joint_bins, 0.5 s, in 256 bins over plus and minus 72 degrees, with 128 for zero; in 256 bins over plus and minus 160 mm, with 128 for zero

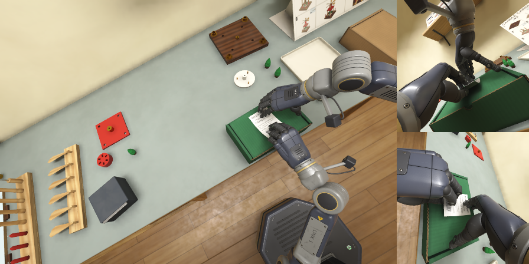R joints 25 84 -71 76 80 -74 -10, 576 -50 894, 3 -11 -99, 55 83 -8, 96, tips 15 -12 123, 21 104 125, 4 105 125, -13 107 122, -28 104 102. L joints -29 15 -15 109 -54 -56 47, 534 0 900, 76 -1 -65, -65 -2 -76, 0, tips 14 -38 124, 23 -53 125, 6 -53 125, -10 -43 56, -22 -42 50. Torso joints 441. Base. Camera 412 235 1484, 39 -2 -92, -45 -87 -18

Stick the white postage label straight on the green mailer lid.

128 128 128 128 128 128 128 255 128 128 128 128 128 128 128 129 128 128 128 128 128 128 128 128 128 128 128 127 129 129 109 129 145 127 129 116 128 128 117 128 128 130 133 127 128 132 128 128 128 128
